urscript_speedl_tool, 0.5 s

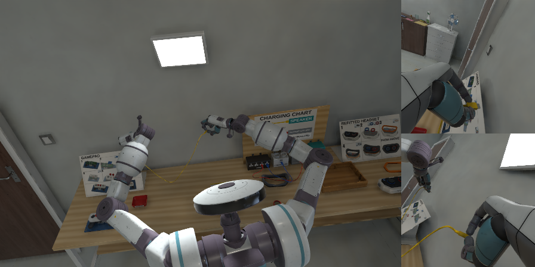R -74 943 1375, -54 77 35, -64 -64 42, 0, tips 25 45 133, 28 68 136, 9 56 79. L -565 943 1355, -22 63 74, 93 -8 35, 2, tips 22 -43 153, 25 -74 155, 9 -56 79. Base. Camera 2186, -7 57 82, 99 12 0

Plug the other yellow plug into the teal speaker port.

speedl(in_tool([0.000, 0.000, 0.000, 0.00, 0.00, 0.00]), a=5) # right
rq_move(255) # right
set_thumb([0.000, 0.000, 0.000]) # right
set_index([0.000, 0.000, 0.000]) # right
set_middle([0.000, 0.000, 0.000]) # right
speedl(in_tool([0.000, 0.000, 0.000, 0.00, 0.00, 0.00]), a=5) # left
rq_move(255) # left
set_thumb([0.000, 0.000, 0.000]) # left
set_index([0.000, 0.000, 0.000]) # left
set_middle([0.000, 0.000, 0.000]) # left
set_base([-0.013, -0.064, -0.012])
